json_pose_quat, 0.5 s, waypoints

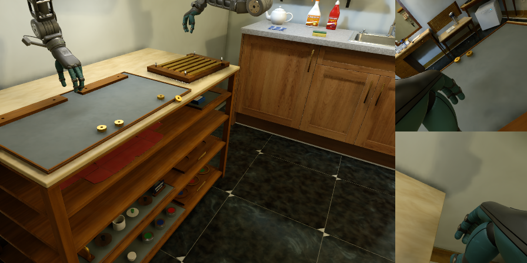R 364 -292 974, 0 0 -100, 100 0 0, 26, tips 15 27 124, 24 67 125, 6 67 125, -10 40 66. L 61 553 896, -1 0 -100, 96 28 -1, 64, tips 15 -7 124, 24 -86 126, 6 -86 126, -10 -40 66. Base. Camera -983 887 1295, 62 -60 -50, -67 -74 5
{"right": {"position": [0.364, -0.292, 0.974], "rotation": [0.000, 0.707, 0.707, 0.002], "gripper": 0.026, "thumb": [0.015, 0.027, 0.124], "index": [0.024, 0.067, 0.125], "middle": [0.006, 0.067, 0.125], "ring": [-0.010, 0.040, 0.066]}, "left": {"position": [0.061, 0.553, 0.896], "rotation": [0.004, -0.600, -0.800, 0.005], "gripper": 0.064, "thumb": [0.015, -0.007, 0.124], "index": [0.024, -0.086, 0.126], "middle": [0.006, -0.086, 0.126], "ring": [-0.010, -0.040, 0.066]}, "base": [0.000, 0.000, 0.000]}

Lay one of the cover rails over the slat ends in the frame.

{"right": {"index": [0.024, 0.067, 0.126], "middle": [0.006, 0.067, 0.126]}, "left": {"position": [0.068, 0.690, 0.884], "rotation": [0.006, -0.596, -0.803, 0.002], "gripper": 0.065}}
